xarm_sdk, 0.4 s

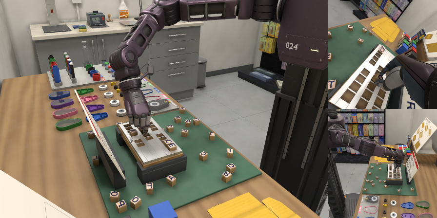R 499 -241 93, -10 -13 -99, 24 96 -15, 4, tips 13 28 105, 13 51 105, 6 38 53, -9 36 47, -18 35 43. Base. Camera 867 298 491, -57 -68 -46, -77 64 0
arm.set_servo_cartesian([498.6, -241.2, 93.4, -171.3, -3.5, 165.4])
arm.set_gripper_position(44)
arm.move_thumb(13.5, 27.6, 104.6)
arm.move_index(13.1, 51.0, 105.1)
arm.move_middle(5.7, 37.8, 52.8)
arm.move_ring(-8.8, 35.7, 47.1)
arm.move_little(-18.3, 34.9, 43.2)
base.move(0.0, 0.0, 0.0)

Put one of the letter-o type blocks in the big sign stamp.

arm.set_servo_cartesian([491.9, -246.2, 86.3, -182.9, 5.9, 164.7])
arm.set_gripper_position(0)
arm.move_thumb(14.5, 41.7, 100.1)
arm.move_index(15.0, 39.8, 100.9)
arm.move_middle(5.7, 37.8, 52.7)
arm.move_ring(-9.0, 35.9, 46.8)
arm.move_little(-17.9, 34.4, 43.6)
